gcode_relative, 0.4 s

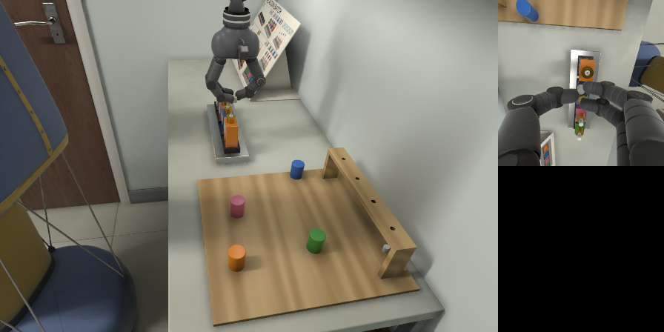R 650 161 154, 0 -1 -100, -96 -29 1, 3, tips 0 -15 158, 15 12 161, -15 9 159. Base. Camera 739 -586 531, -4 78 -62, 99 9 5

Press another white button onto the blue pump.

G91 G1 X-18.4 Y39.1 Z-20.4 A0.4 B0.1 C-1.2 S0.1
